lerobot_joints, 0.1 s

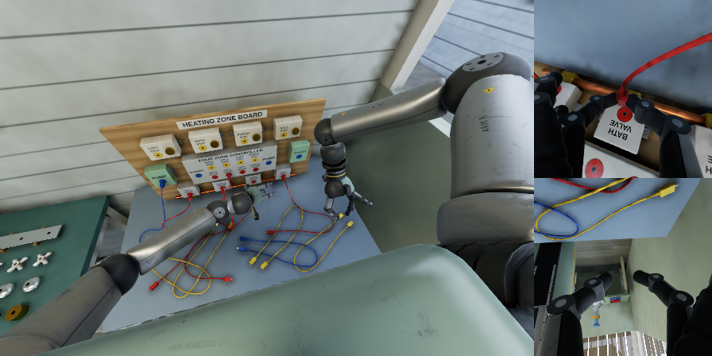R joints 105 43 -137 107 -79 25 -132, 330 -347 187, -57 -14 -81, 12 -99 8, 25, tips 0 -22 145, 23 102 129, 0 20 146, -23 100 131. L joints 35 19 -73 91 -12 -54 -1, 566 -76 67, 59 -31 -74, 13 95 -29, 6, tips 0 12 143, 23 -78 145, 0 -12 146, -23 -78 145. Torso joints 856. Base. Camera 127 -20 774, 58 -14 -80, -24 -97 0
{"right_j1.pos": 105.2, "right_j2.pos": 43.0, "right_j3.pos": -137.2, "right_j4.pos": 107.1, "right_j5.pos": -78.6, "right_j6.pos": 25.4, "right_j7.pos": -132.2, "right_grip.pos": 20, "right_thumb_x.pos": 0.0, "right_thumb_y.pos": -22.1, "right_thumb_z.pos": 144.6, "right_index_x.pos": 23.0, "right_index_y.pos": 102.3, "right_index_z.pos": 129.3, "right_middle_x.pos": 0.0, "right_middle_y.pos": 20.4, "right_middle_z.pos": 146.1, "right_ring_x.pos": -23.0, "right_ring_y.pos": 100.1, "right_ring_z.pos": 131.4, "left_j1.pos": 35.2, "left_j2.pos": 18.6, "left_j3.pos": -72.6, "left_j4.pos": 90.9, "left_j5.pos": -12.2, "left_j6.pos": -53.8, "left_j7.pos": -0.6, "left_grip.pos": 5, "left_thumb_x.pos": 0.0, "left_thumb_y.pos": 11.9, "left_thumb_z.pos": 143.3, "left_index_x.pos": 23.0, "left_index_y.pos": -77.9, "left_index_z.pos": 144.9, "left_middle_x.pos": 0.0, "left_middle_y.pos": -12.1, "left_middle_z.pos": 145.9, "left_ring_x.pos": -23.0, "left_ring_y.pos": -78.4, "left_ring_z.pos": 144.7, "t1.pos": 855.9, "forward.pos": 0.0, "left.pos": 0.0, "turn_left.pos": 0.0}

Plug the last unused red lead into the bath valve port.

{"right_j1.pos": 105.2, "right_j2.pos": 43.0, "right_j3.pos": -137.2, "right_j4.pos": 107.1, "right_j5.pos": -78.6, "right_j6.pos": 25.4, "right_j7.pos": -132.3, "right_grip.pos": 20, "right_thumb_x.pos": 0.0, "right_thumb_y.pos": -22.5, "right_thumb_z.pos": 144.3, "right_index_x.pos": 23.0, "right_index_y.pos": 102.4, "right_index_z.pos": 129.2, "right_middle_x.pos": 0.0, "right_middle_y.pos": 20.6, "right_middle_z.pos": 146.1, "right_ring_x.pos": -23.0, "right_ring_y.pos": 103.9, "right_ring_z.pos": 127.6, "left_j1.pos": 35.4, "left_j2.pos": 17.8, "left_j3.pos": -70.0, "left_j4.pos": 89.8, "left_j5.pos": -15.7, "left_j6.pos": -53.7, "left_j7.pos": 0.1, "left_grip.pos": 0, "left_thumb_x.pos": 0.0, "left_thumb_y.pos": -22.2, "left_thumb_z.pos": 120.3, "left_index_x.pos": 23.0, "left_index_y.pos": -77.8, "left_index_z.pos": 145.0, "left_middle_x.pos": 0.0, "left_middle_y.pos": 39.2, "left_middle_z.pos": 101.0, "left_ring_x.pos": -23.0, "left_ring_y.pos": -78.1, "left_ring_z.pos": 144.8, "t1.pos": 855.9, "forward.pos": -0.1, "left.pos": 0.1, "turn_left.pos": 0.0}
